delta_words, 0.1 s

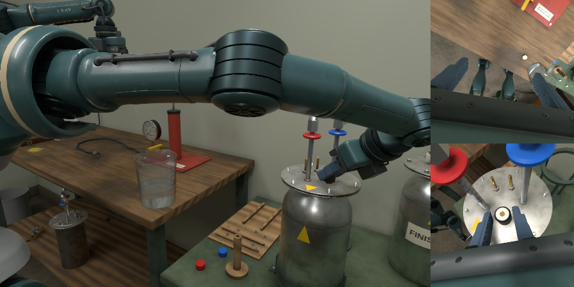R 251 239 570, -30 68 66, 91 0 42, 34. L -347 56 962, 0 100 0, 95 0 -32, 110. Base. Camera 1231, 0 29 96, 100 0 0

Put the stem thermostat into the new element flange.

R left 1 up 1 tipaway 0 open 1 L right 0 B500500500
